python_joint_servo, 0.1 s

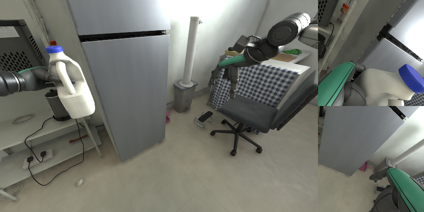R joints 122 60 -95 98 89 -65 20, 599 -231 416, 1 0 -100, 94 34 1, 91, tips 15 -7 124, 24 98 127, 6 100 125, -10 40 66, -21 39 59. L joints 44 81 -23 104 89 -27 79, 631 335 452, 50 -81 -30, -83 -54 9, 61, tips 5 -5 123, 21 -80 125, 4 -82 126, -13 -86 121, -27 -89 109. Torso joints 176. Base. Head 0 24. Camera 189 1 634, 81 0 -59, 0 -100 0
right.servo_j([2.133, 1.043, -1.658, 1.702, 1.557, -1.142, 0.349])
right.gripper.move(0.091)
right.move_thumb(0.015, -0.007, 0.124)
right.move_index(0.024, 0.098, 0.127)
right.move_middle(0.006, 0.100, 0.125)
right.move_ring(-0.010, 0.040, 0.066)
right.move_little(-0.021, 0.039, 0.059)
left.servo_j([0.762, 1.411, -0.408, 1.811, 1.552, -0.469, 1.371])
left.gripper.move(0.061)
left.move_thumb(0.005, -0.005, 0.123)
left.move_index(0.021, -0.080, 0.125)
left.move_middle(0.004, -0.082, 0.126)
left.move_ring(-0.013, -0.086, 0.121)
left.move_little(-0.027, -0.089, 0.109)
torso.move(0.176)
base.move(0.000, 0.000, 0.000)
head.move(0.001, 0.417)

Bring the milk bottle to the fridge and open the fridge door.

right.servo_j([2.169, 1.050, -1.619, 1.710, 1.570, -1.190, 0.349])
right.gripper.move(0.092)
right.move_index(0.024, 0.103, 0.125)
left.servo_j([0.703, 1.446, -0.315, 1.843, 1.569, -0.476, 1.391])
left.gripper.move(0.046)
left.move_thumb(0.015, -0.050, 0.115)
left.move_index(0.020, -0.055, 0.120)
left.move_middle(0.005, -0.065, 0.121)
left.move_ring(-0.013, -0.081, 0.121)
left.move_little(-0.027, -0.087, 0.110)
torso.move(0.161)
